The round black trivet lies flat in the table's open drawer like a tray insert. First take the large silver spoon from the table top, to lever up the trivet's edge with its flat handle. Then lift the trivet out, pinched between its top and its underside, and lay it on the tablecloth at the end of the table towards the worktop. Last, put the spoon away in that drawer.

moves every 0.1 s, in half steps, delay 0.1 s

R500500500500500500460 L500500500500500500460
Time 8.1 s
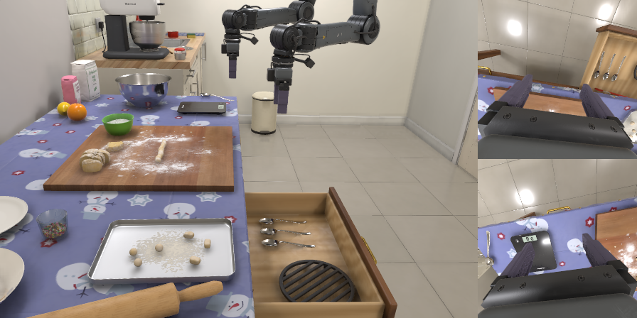C524 R492578640500600500503500400094e565518693 L532584542500600500503500400094e605526595

R506500501500500502460 L498500508500500500460
R518502503497500503460 L493500519500502500460
R538504506494500509500 L487502536500506500460
R556506508492500515460 L478502554500508500460
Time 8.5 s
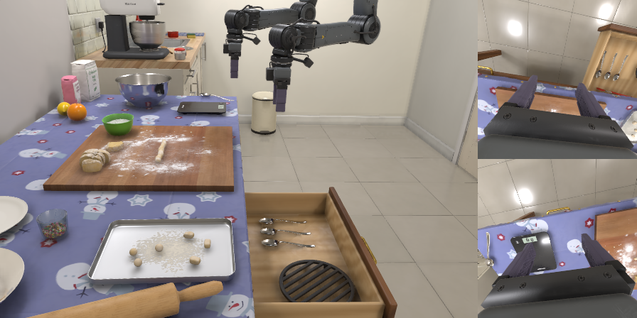C524 R494578640498600498503498400083e567520694 L531584545500600500502500400069e606526596

R574508511489502518466 L471502573500510500468
R588508512485502519500 L465502588500512500500
R596510512481500518500 L463502596500512500500
R598512511478500513500 L463502596500512500500
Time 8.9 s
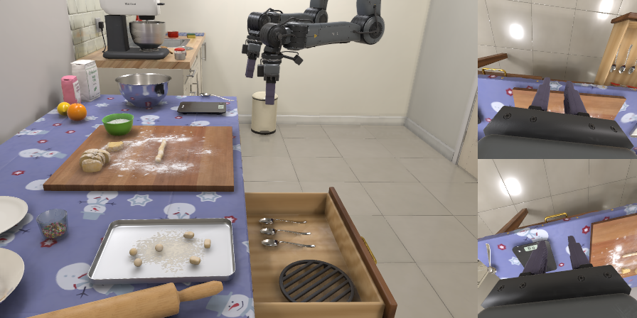C524 R511580643484598489503489401042e584526708 L524584562500600500494500400030e609526594

R597516508476500506500 L461502595502512500500
R597520508473502501500 L462502593502512500500
R599520509471502499500e619478528 L461502595502514500500
R601522509469500498500e616470523 L461502595500514500500
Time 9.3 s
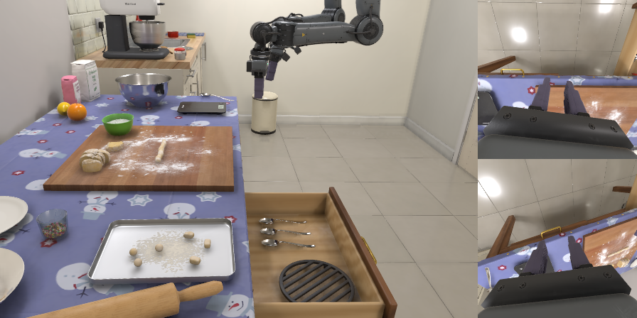C524 R533584645480593470503470405042e607525721 L516585583500600500484500401030e607526591

R598520511469500498500 L461504595500512500500
R596520510472500497500 L462504593502512500500
R591518509474500497500 L461504595502512500500
R580516508476500498500 L461502595500514500500
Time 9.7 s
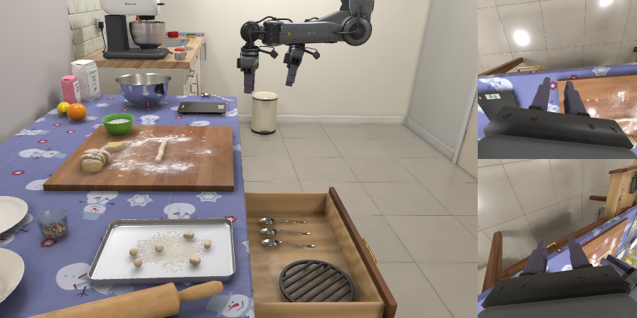C524 R555588647481585451502450413042e631518727 L507586604500600500475500403030e598527590

R563512506480500497500 L459502595500514500500
R540508504486500498500 L461504595502512500500
R520504503 L463502588501512502500
R508502500498498500500 L468502578501510502500
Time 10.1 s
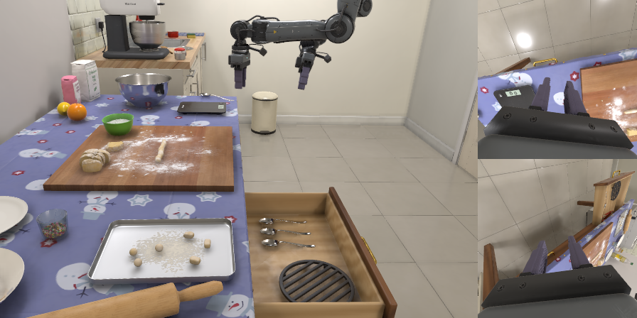C524 R567590648482578440501439421042e640511732 L499587625500600500466500406030e585526595

L477502558500508500500
R498500500500500500500 L484500537
L493500521502502500500
L498502508502502500500
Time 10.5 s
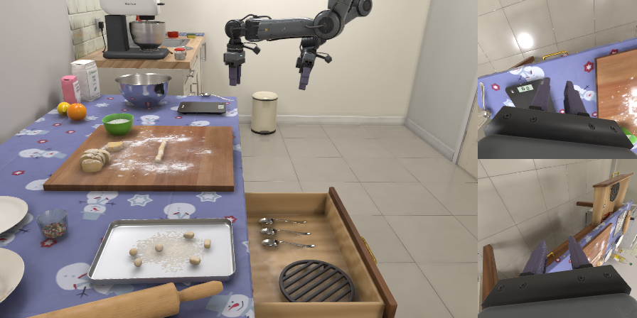C524 R567590648482578440502439421042e640511733 L494587637500600500461500408030e577523600

hold
hold
hold
B501497500
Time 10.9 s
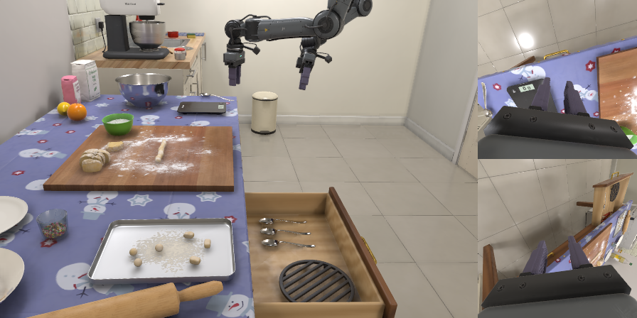C524 R567590648482578440502439421042e640511733 L494587637500600500460500408030e577523601

B502489500
B503478500
B505468500
B507458500
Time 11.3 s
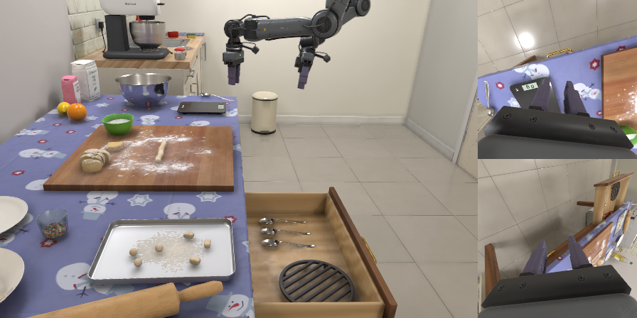C524 R566590654482578440502439421042e639511737 L493587643500600500460500408030e576523605

B509450500
R499500504 B510444500
B511439500
B511436501
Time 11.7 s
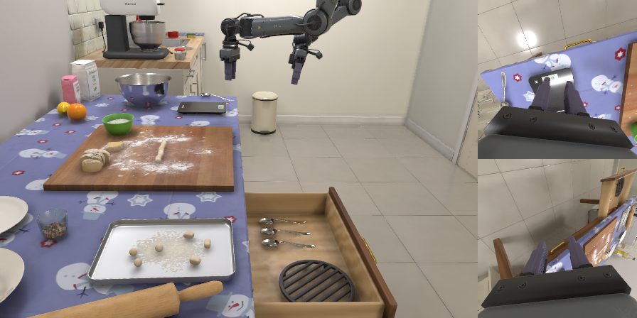C524 R561590677482578440502439421042e635511758 L488587666500600500460500408030e572523626

B511435501
B511437500
B510439500
B510443500
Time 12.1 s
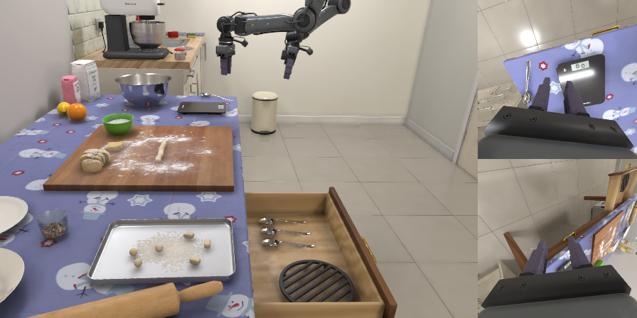C524 R556590705482578440502439421042e629511787 L482587695500600500460500408030e566523654

B509449500
B507457500
B506466500
B504476500
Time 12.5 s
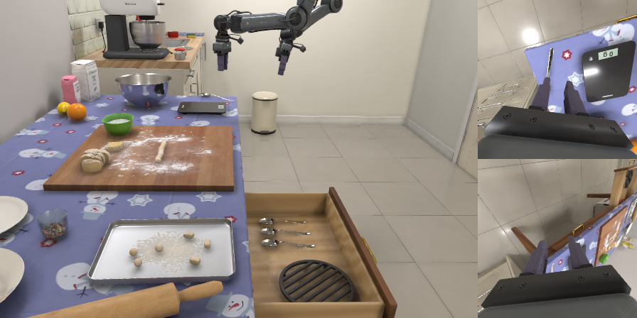C524 R551590727482578440502439421042e624511810 L478587716500600500460500408030e561523677

B502486500
hold
hold
hold
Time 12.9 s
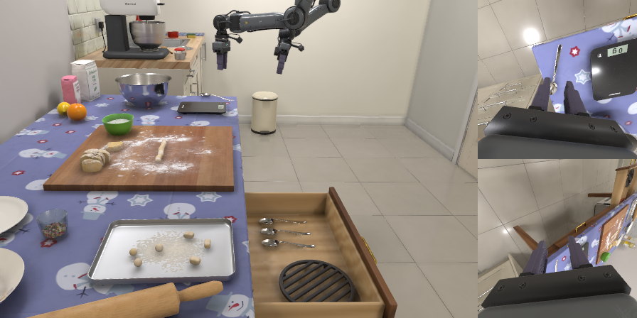C524 R550590732482578440502439421042e623511817 L477587721500600500460500408030e560523684

hold
hold
hold
hold
R500502500 L500502500
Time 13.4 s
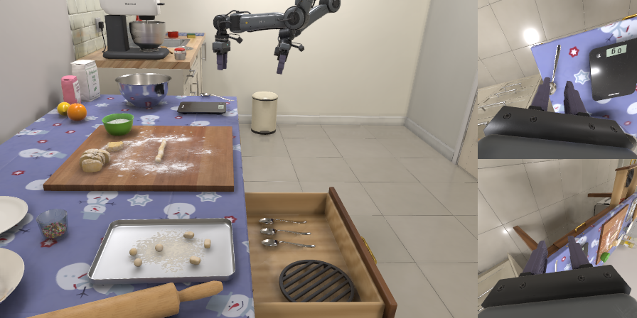C524 R550590731482578440502439421042e623511816 L477587721500600500460500408030e560523684

R500512500e500512500 L500512500e500512500
R500528500e500530500 L500528500e500530500
R500542500e500542500 L500542500e500542500
R500550500e498544500 L500550500e500542500
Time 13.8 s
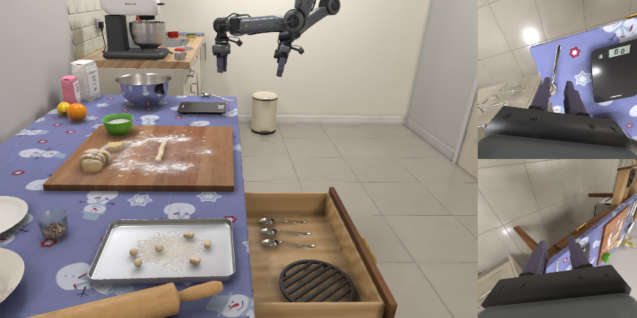C524 R550595732482578440502439421042e623514816 L477592721500600500460500408030e560526684

R500550500e497544497 L500550500e500540502
R500544500e500540500 L500544500e500540500
R500540500e500540500 L500538500e500540500
R500538500e500540500 L500538500e500540500
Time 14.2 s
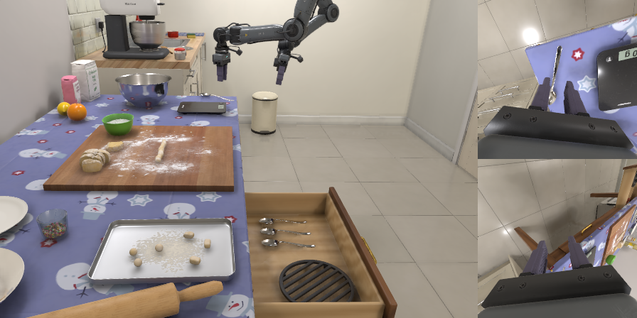C524 R550605732482578440502439421042e622524816 L477602721500600500460500408030e560535684

R500538500e500540500 L500540500e500540500
R500532500e502538500 L500534500e500540498
R502520500e503530503 L500520500e500534498
hold
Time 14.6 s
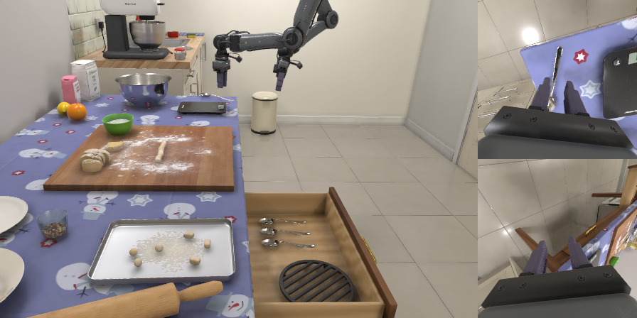C524 R550613732482578440502439421042e622532816 L477610721500600500460500408030e560544684

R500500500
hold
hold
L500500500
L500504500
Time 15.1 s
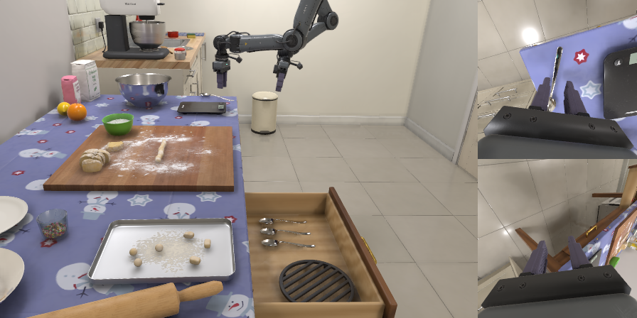C524 R550613732482578440502439421042e623534817 L477610721500600500460500408030e560546684

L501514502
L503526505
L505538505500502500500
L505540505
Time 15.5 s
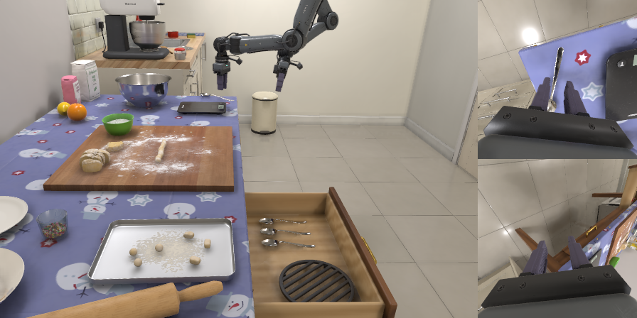C524 R550613732482578440502439421042e623534816 L477613721500600500460500408030e559546684

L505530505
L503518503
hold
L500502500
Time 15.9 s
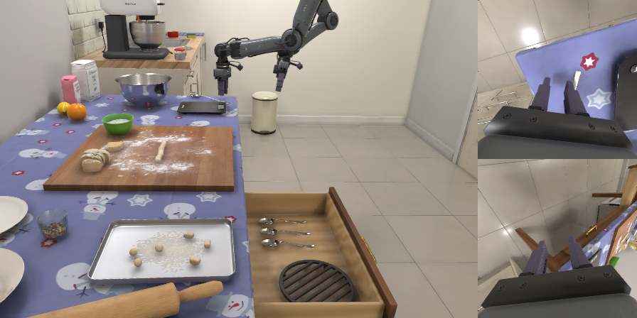C524 R550613732482578440502439421042e623534816 L478620722500600500460500409030e559546685

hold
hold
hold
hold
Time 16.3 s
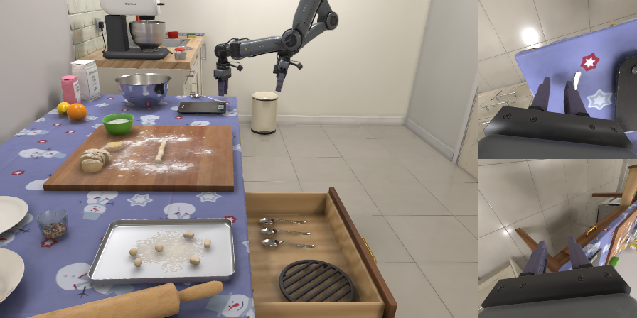C524 R550613732482578440502439421042e623534816 L478620722500600500460500409030e559546685

hold
hold
L493500496
L485500494
L476500490
